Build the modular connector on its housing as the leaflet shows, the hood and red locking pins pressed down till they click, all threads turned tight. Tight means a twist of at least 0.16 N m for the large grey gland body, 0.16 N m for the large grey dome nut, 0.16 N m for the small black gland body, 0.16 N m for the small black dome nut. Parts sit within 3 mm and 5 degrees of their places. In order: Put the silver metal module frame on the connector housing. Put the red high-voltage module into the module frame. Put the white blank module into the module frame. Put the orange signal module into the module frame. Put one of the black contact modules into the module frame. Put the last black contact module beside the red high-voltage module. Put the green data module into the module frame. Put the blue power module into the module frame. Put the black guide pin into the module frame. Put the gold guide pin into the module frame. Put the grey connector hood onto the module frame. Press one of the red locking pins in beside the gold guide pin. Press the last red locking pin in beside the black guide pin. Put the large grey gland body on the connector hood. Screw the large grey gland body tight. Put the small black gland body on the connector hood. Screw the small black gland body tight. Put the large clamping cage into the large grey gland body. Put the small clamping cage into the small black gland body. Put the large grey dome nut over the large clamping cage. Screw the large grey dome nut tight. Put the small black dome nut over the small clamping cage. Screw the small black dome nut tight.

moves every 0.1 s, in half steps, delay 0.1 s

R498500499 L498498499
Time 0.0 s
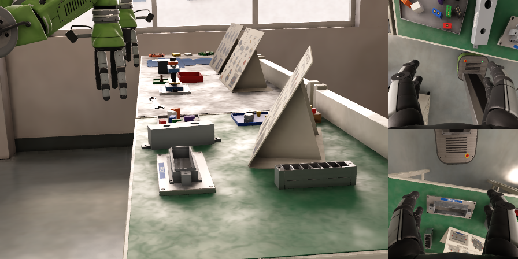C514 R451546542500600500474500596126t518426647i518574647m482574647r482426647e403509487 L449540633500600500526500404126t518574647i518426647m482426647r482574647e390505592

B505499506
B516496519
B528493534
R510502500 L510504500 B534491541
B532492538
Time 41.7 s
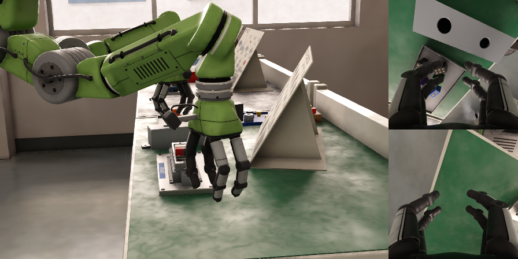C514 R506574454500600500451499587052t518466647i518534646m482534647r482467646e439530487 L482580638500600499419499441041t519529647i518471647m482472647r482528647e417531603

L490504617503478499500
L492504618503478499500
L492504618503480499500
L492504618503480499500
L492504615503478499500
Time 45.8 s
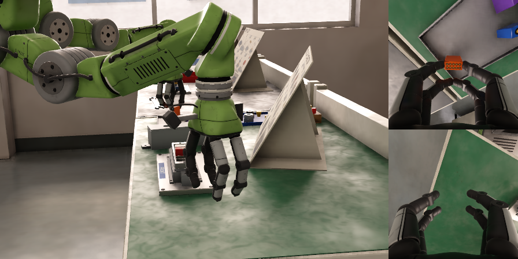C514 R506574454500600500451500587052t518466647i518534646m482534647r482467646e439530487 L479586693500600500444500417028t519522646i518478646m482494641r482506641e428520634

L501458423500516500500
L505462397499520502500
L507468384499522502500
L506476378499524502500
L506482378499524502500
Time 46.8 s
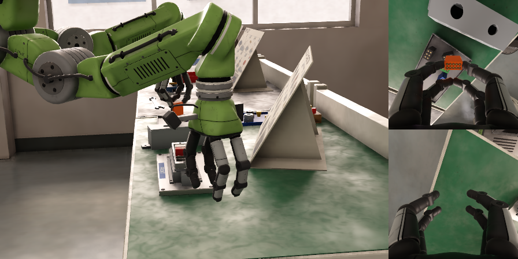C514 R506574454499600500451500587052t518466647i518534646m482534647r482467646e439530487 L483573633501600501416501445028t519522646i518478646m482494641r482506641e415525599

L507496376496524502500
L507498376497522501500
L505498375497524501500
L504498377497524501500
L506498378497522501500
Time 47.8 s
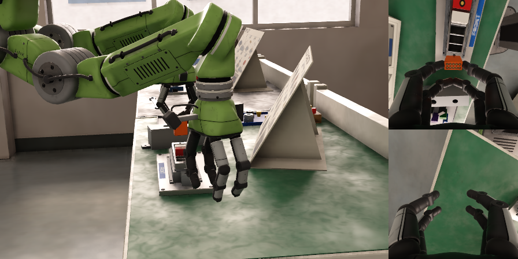C514 R506574454500600500451500587052t518466647i518534646m482534647r482467646e439530487 L488571567500600501401500485028t519522646i518478646m482494641r482506641e413521580

L502498436497512501500
L500500464498506499500
L500500483498504499500
L497498493
hold
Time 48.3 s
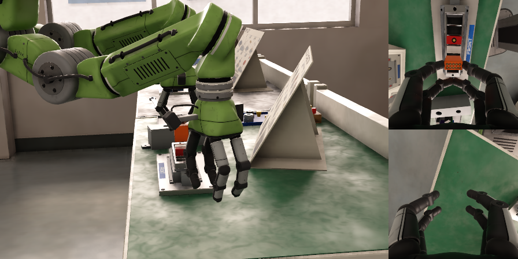C514 R506574454500600500451499587052t518466647i518534646m482534647r482467646e439530487 L489571557500600500400500492028t519522646i518478646m482494641r482506641e416521577

hold
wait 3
L498500503
L497500505
hold
hold
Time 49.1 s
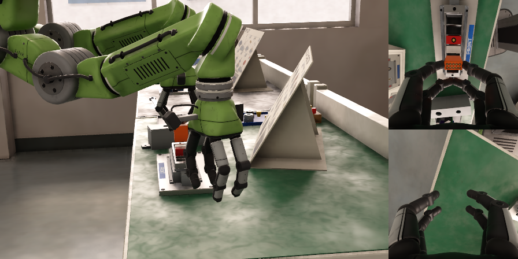C514 R506574454500600500451499587052t518466647i518534646m482534647r482467646e439530487 L489571557500600500400500492028t519522646i518478646m482494641r482506641e415521578

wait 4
L497502501
L497506501502500501500
L499508502
L500510500502500501500
L499510502e506512499
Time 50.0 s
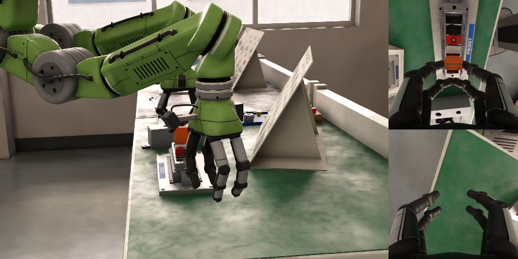C514 R506574454500600500451499587052t518466647i518534646m482534647r482467646e439530487 L489573557499600501400499492028t519522646i518478646m482494641r482506641e416521577

L497510501
L497510501500500500500
L497510501
L497510501
L497510501
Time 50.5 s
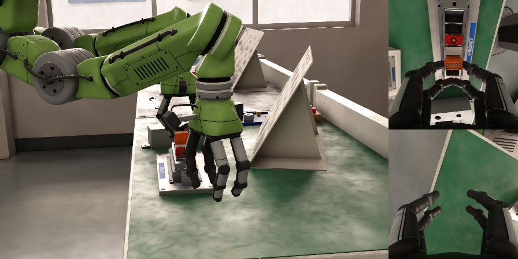C514 R506574454500600500451499587052t518466647i518534646m482534647r482467646e439530487 L489577557498600501400499492028t519522646i518478646m482494641r482506641e416524577

L499510502
L499510502
L497510501
L497510501
L497510501
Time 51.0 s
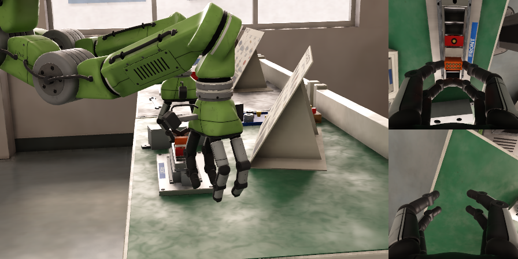C514 R506574454500600500451499587052t518466647i518534646m482534647r482467646e439530487 L489580557499600501400499492028t519522646i518478646m482494641r482506641e416525577

L497510501
L496510502
L498510503
L499510502
L499508502t500482493i500525491
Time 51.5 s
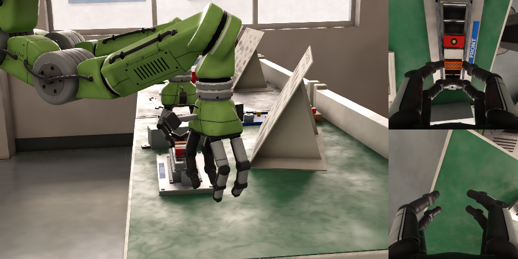C514 R506574454500600500451499587052t518466647i518534646m482534647r482467646e439530487 L489583557499600501400499492028t519522646i518478646m482494641r482506641e416527577

hold
L496502502
hold
hold
L496502502500502500500t500491497i500513496m500504498r500496498
L496502502500504500500t500499500i500500501m500501500r500499500
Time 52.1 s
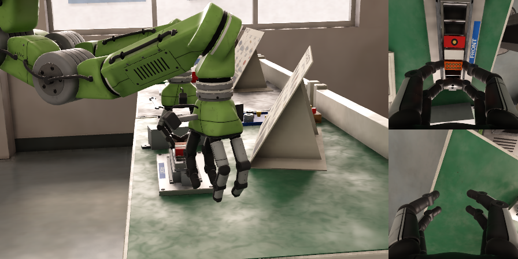C514 R506574454500600500451499587052t518466647i518534646m482534647r482467646e439530487 L489583557499600501400499493028t519522646i518478646m482494641r482506641e416527577

L497502501502502501500t500501500i500499500m500499500r500501500
L497502501502498501500t500502500i500499500m500498500r500502500
L496502502500496500500t500502500i500499500m500498500r500502500
L496500502t500502500i500498500m500497500r500503500
Lt500506500i500494500m500486503r500514503
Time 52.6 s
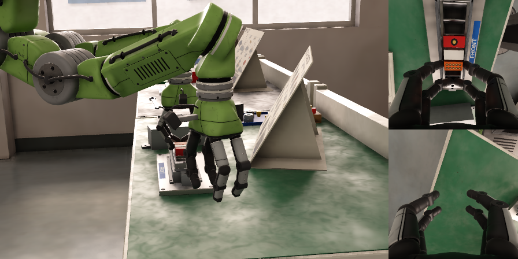C514 R506574454500600500451499587052t518466647i518534646m482534647r482467646e439530487 L489583557498600501400498492034t519525646i518475647m482491642r482509642e416527577

L497496501t500504500m500484504r500516504
L499480502t500502500i500498500m500486504r500514504
L498466506500504500500m500491502r500509502
L502468528500516500500
L508478556500530500500i500501500
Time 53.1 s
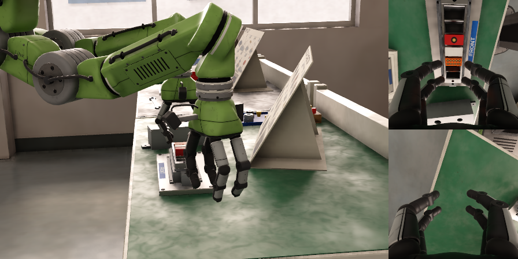C514 R506574454500600500451499587052t518466647i518534646m482534647r482467646e439530487 L490578560499600501400499497042t519529646i518471647m482473646r482527646e416525578

L515484585500544500500m500498500r500502500
L517488606500554500500
L518492616500558500500
L518496616500558500500
L518500616500558500500
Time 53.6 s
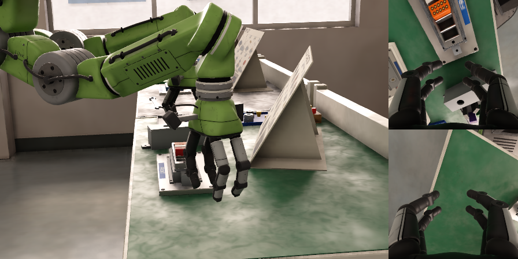C514 R506574454500600500451499587052t518466647i518534646m482534647r482467646e439530487 L494576587499600500410499544042t519529646i518471647m482472646r482528646e419527586

L519502617500560500500
L519506617501560498500
L519508617501560498500
L519512617501560498500
L519514617501558498500
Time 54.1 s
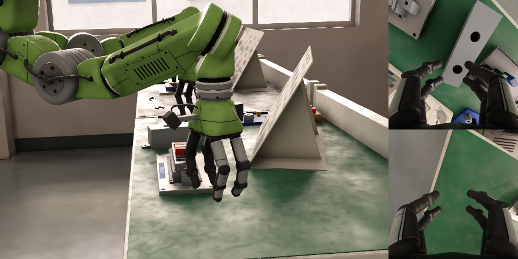C514 R506574454500600500451499587052t518466647i518534646m482534647r482467646e439530487 L499578619499600499448500585042t519529646i518471647m482471646r482529646e428529598

L518518616501558498500
L518520609501556498500
L513518584502544497500
L508512556502530497500
L503506531502518497500
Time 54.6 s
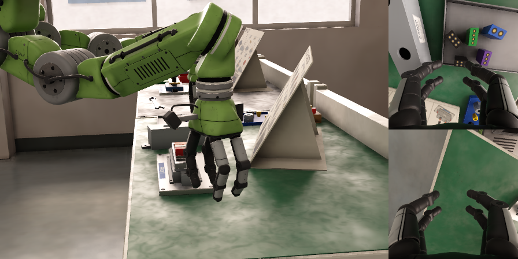C514 R506574454500600500451500587052t518466647i518534646m482534647r482467646e439530487 L503583645499600499490501599041t519529646i518471647m482471646r482529646e435530610

L503502514501508498500
hold
L499498502
hold
hold
hold
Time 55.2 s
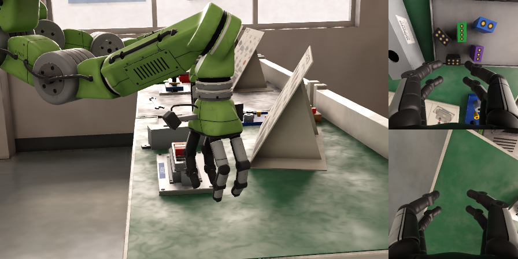C514 R506574454500600500451499587052t518466647i518534646m482534647r482467646e439530487 L504583647500600500493500600041t519529646i518471647m482471646r482529646e436530611

hold
L498498499
L499498497
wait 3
L500512500501502498500
L503526499
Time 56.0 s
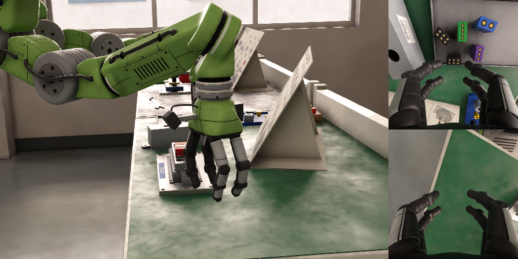C514 R506574454500600500451499587052t518466647i518534646m482534647r482467646e439530487 L504583646500600500493500600041t519529646i518471647m482471646r482529646e436530611

L501532498
L501526498
L498516499
hold
hold
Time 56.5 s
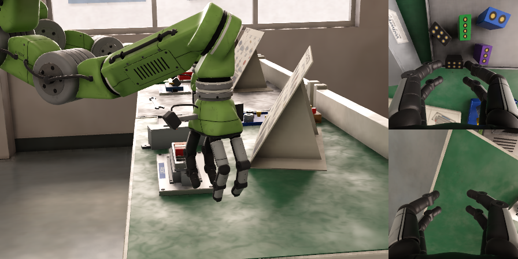C514 R506574454500600500451499587052t518466647i518534646m482534647r482467646e439530487 L505590646500600500494500600041t519529646i518471647m482471646r482529646e436532611

hold
Lt500495500i500506500m500505500r500495500
Lt500489500i500511500m500510500r500490500
Lt500494500i500505500m500505500r500495500
Lt500496498i500508497m500507498r500493498
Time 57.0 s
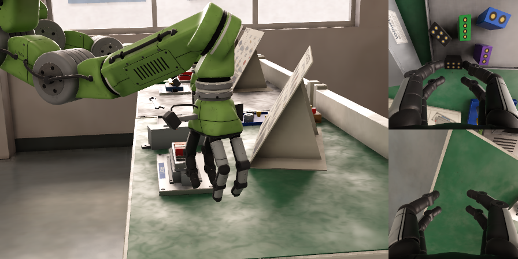C514 R506574454500600500451499587052t518466647i518534646m482534647r482467646e439530487 L505590646500600500494500600031t519523647i518476647m482478646r482522646e436532611

Lt500490496i500517493m500514495r500486495
Lt500484494i500525490m500521492r500479492
L497486498500498500500i500523491m500516493r500484493
L497464493500492500500t500481493i500525491m500511496r500489496
L494444474500476500500m500507497r500493497
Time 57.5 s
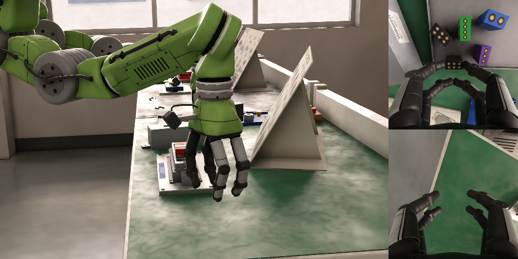C514 R506574454500600500451499587052t518466647i518534646m482534647r482467646e439530487 L505587646500600500492500600028t519523646i518479646m482494640r482506640e436531610

L486432442500458500500t500481493
L478436412500444500500
L474448393499438502500
L474466383499436502500
L474480378497436501500
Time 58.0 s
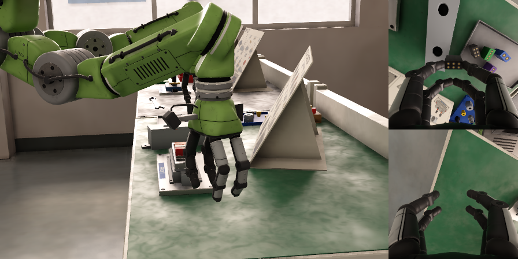C514 R506574454500600500451499587052t518466647i518534646m482534647r482467646e439530487 L500572622501600502445499583028t519522646i518478646m482494641r482506641e428527598

L472492377496436502500
L472502377496436502500
L472504377497436501500e469498460
L472504377497436501500e474510463
Re500500500 L474502375496436502500e483514464
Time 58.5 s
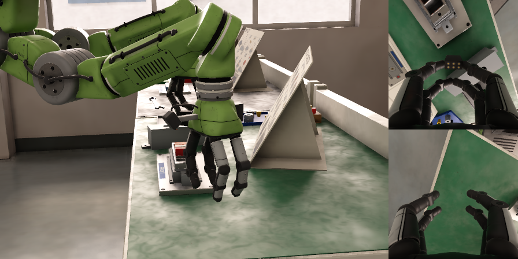C514 R506574454499600500451499587052t518466647i518534646m482534647r482467646e439531487 L494571589501600501407500538028t519522646i518478646m482494641r482506641e418526586

Re500496500 L472500377496436502500e489510466
L476500394497446501500e491504470
L481500422499460502500e495496479
L488500450499474502500e499494487
L492500473497484501500
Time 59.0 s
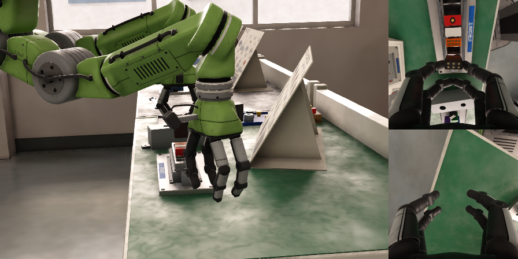C514 R506574454499600500451499587052t518466647i518534646m482534647r482467646e439530487 L489571564500600501400500495028t519522646i518478646m482494641r482506641e416526579

L495502487
hold
L497498501
hold
hold
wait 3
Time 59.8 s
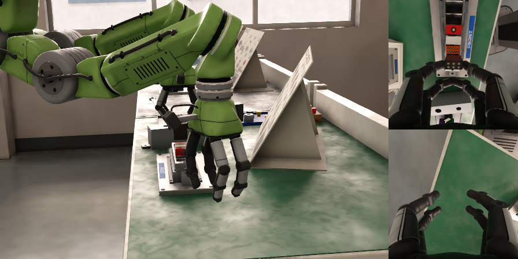C514 R506574454500600500451499587052t518466647i518534646m482534647r482467646e439530487 L489572562500600500400500492028t519522646i518478646m482494641r482506641e415526579

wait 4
L498502503
L498506503501500498500
L498510503503500499500
L498510503
L499508502
L499510502
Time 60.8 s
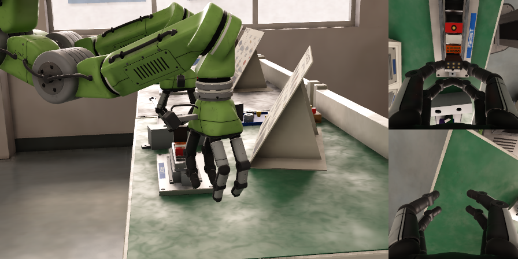C514 R506574454500600500451499587052t518466647i518534646m482534647r482467646e439530487 L489574563499600501400500492028t519522646i518478646m482494641r482506641e415527579

L499510502
L497510501
L497510501
L497510501
L497510501
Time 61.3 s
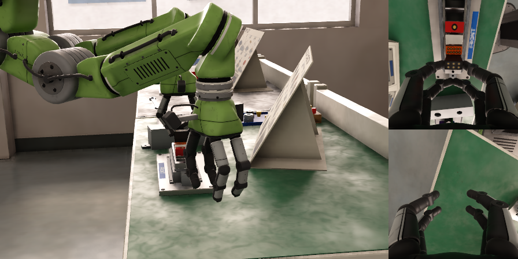C514 R506574454500600500451499587052t518466647i518534646m482534647r482467646e439530487 L489577563500600501400500492028t519522646i518478646m482494641r482506641e415529579

L497510501
L496512502
L499510502
L499510502
L497510501
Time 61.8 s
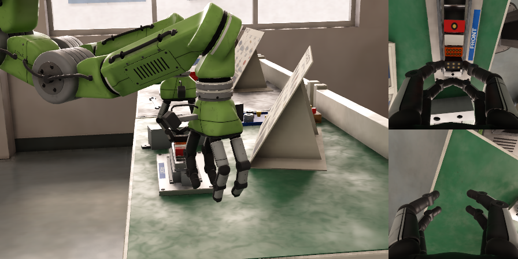C514 R506574454500600500451499587052t518466647i518534646m482534647r482467646e439530487 L489580563500600501400500492028t519522646i518478646m482494641r482506641e415530579

L496510502
L496510502
L499510502
L499508502
hold
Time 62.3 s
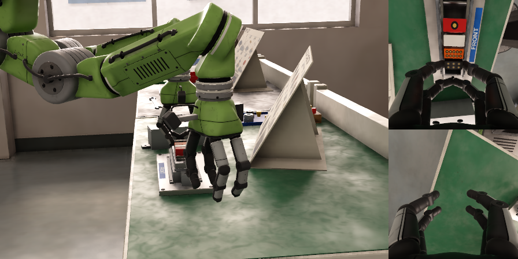C514 R506574454500600500451499587052t518466647i518534646m482534647r482467646e439530487 L489583563500600501400500492028t519522646i518478646m482494641r482506641e415532579

L496502502
hold
Lt500483494i500525491m500507497r500493497
Lt500492498i500512497m500503499r500497499
L496502502502504501500t500501500i500500501m500499500r500501500
L496502502502502501500i500499500
L496502502500498500500t500501500i500499500m500499500r500501500
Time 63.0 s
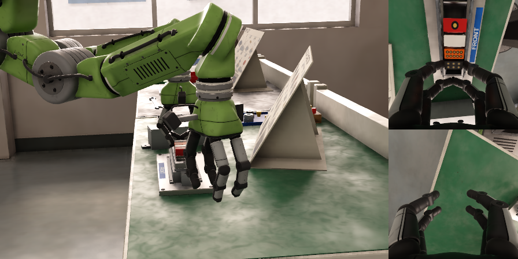C514 R506574454500600500451499587052t518466647i518534646m482534647r482467646e439530487 L489583563499600501400500494031t519524646i518477647m482493641r482507641e415532579

Lt500502500i500499499m500498500r500502500
L497500501500498500500t500503500i500497500m500497500r500503500
Lt500506500i500494500m500486503r500514503
Lt500504500i500496500m500484504r500516504
L497486501t500501500i500498500m500486504r500514504
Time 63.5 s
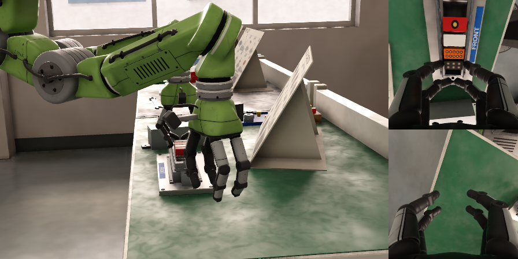C514 R506574454500600500451499587052t518466647i518534646m482534647r482467646e439530487 L489584563499600501400499492041t519529646i518472647m482484643r482516643e415532579

L497470501m500491503r500509503
L496468517500494500500
L495478540500484500500m500497501r500503501
L490488568500472500500
Re500498500 L486494595501462498500e479506527
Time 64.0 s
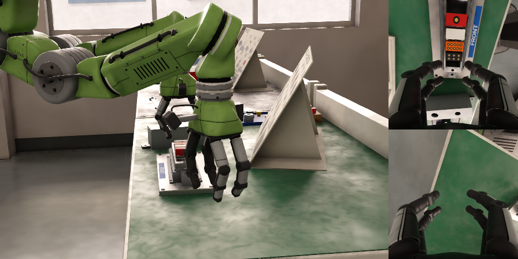C514 R506574454500600500451499587052t518466647i518534646m482534647r482467646e439530487 L488578569499600501401500484042t519529646i518471647m482472647r482528647e413529581

L483496610501458498500
L483500614500458500500
L484502612500458500500
L485504614500456500500
L484506615501456498500
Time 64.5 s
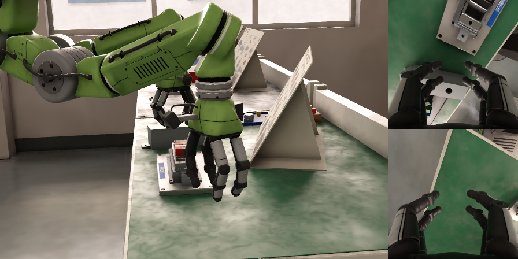C514 R506574454500600500451499587052t518466647i518534646m482534647r482467646e439530487 L484578598500600500415500447042t519529646i518471647m482472647r482528647e409529589

L484506612503458499500
L484506612502458501500
L485508614500456500500
L484508612501456498500
L484508612503458499500
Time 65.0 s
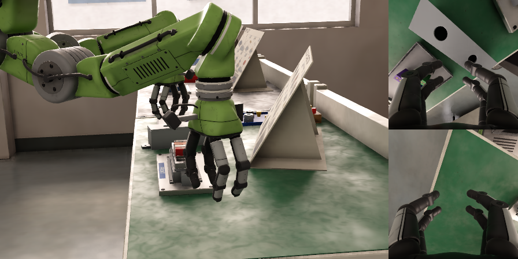C514 R506574454500600500451499587052t518466647i518534646m482534647r482467646e439530487 L480580629500600499443499418042t519529646i518471647m482472647r482528647e411528598

L485510611503458499500
L486510609503458499500
L487508593503466499500
L491504566501476498500
L495502540501484498500
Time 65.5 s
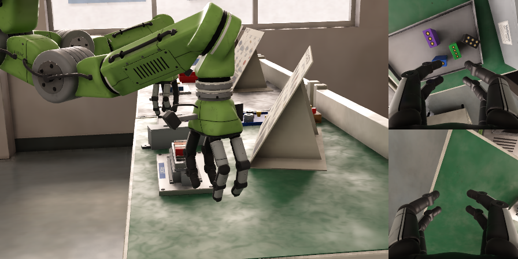C514 R506574454500600500451499587052t518466647i518534646m482534647r482467646e439530487 L476583656499600499476499403042t519529646i518471647m482472647r482528647e416526609

L498500521503492499500
L497500508503496499500
L499498502
hold
hold
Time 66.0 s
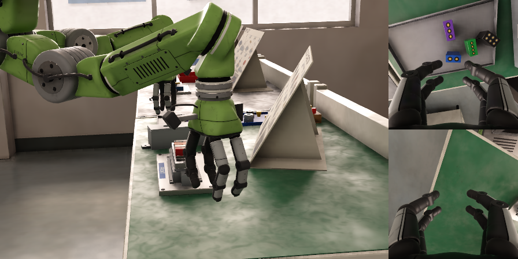C514 R506574454500600500451499587052t518466647i518534646m482534647r482467646e439530487 L475583661500600500482500402042t519529646i518471647m482472647r482528647e417526611

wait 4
L499498497
hold
hold
L499500497502502501500
L506498485507510507500
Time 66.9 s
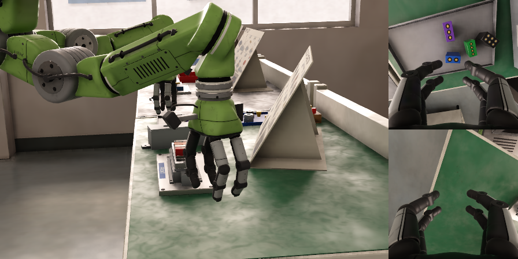C514 R506574454500600500451500587052t518466647i518534646m482534647r482467646e439530487 L476583660500600500482500402042t519529646i518471647m482472647r482528647e417526610

L514496469512522518500
L523494453517532528500
L529494443521540536500
L531494437521542541500
L531494441517540538500
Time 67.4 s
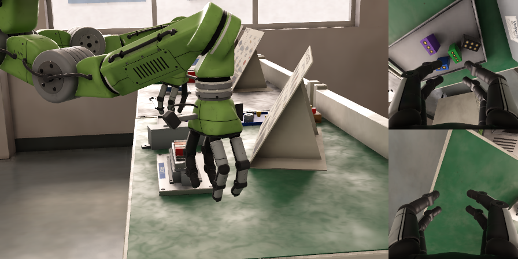C514 R506574454500600500451500587052t518466647i518534646m482534647r482467646e439530487 L482582648475595519452505412042t519529646i518471647m482472647r482528647e427524604

L523494455513530531500
L512496472507518522500
L504498483502510511500
L500498493501506506500
Le508520498
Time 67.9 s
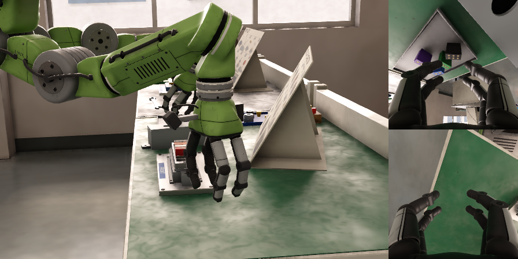C514 R506574454500600500451499587052t518466647i518534646m482534647r482467646e439530487 L485581641463588531437500422042t519529646i518471647m482472647r482528647e435522600

L498500499
Le504514501
hold
hold
hold
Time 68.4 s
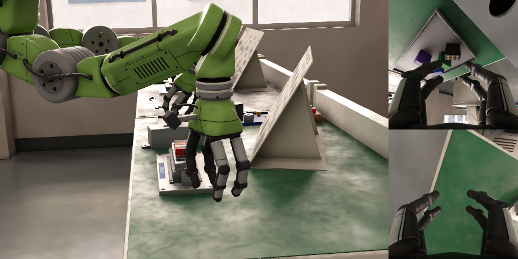C514 R506574454500600500451499587052t518466647i518534646m482534647r482467646e439530487 L485581641462587531437500422042t519529646i518471647m482472647r482528647e435524600

hold
hold
L496498502
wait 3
L498514503
L495526507500498500500
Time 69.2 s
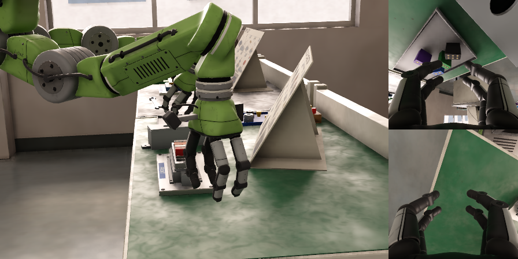C514 R506574454500600500451499587052t518466647i518534646m482534647r482467646e439530487 L485582641463588531437500422042t519529646i518471647m482472647r482528647e435525600

L494530505
L496524502500500500500
L497516501
hold
hold
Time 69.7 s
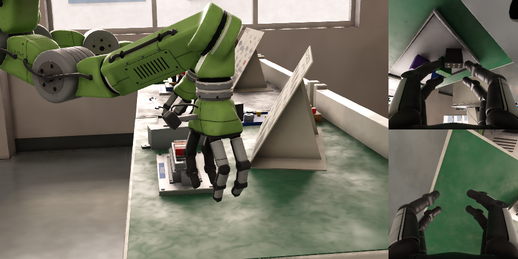C514 R506574454500600500451499587052t518466647i518534646m482534647r482467646e439530487 L485588642462587530437500422042t519529646i518471647m482472647r482528647e435527600

hold
Lt500495500i500506500m500506500r500494500
Lt500489500i500511500m500511500r500489500
Lt500498500i500504499m500505499r500495499
Lt500493497i500512496m500511496r500489496
Lt500487495i500521492m500518493r500482493
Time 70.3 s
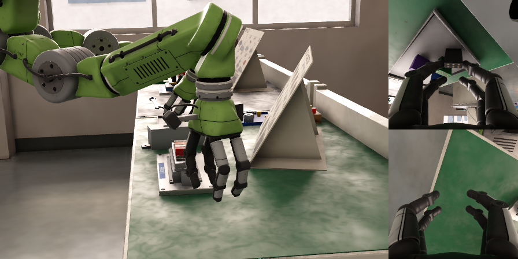C514 R506574454500600500451499587052t518466647i518534646m482534647r482467646e439530487 L485588642462587530437500422031t519524646i518477646m482481645r482519645e435527600

Lt500483494i500524491m500521492r500479492
Re500498500 L498488499500502500500m500514494r500486494e500504500
L498466496500504500500t500481493i500525490m500509496r500491496
Re503508499 L497448479498508499500i500525491
L498436450497516498500
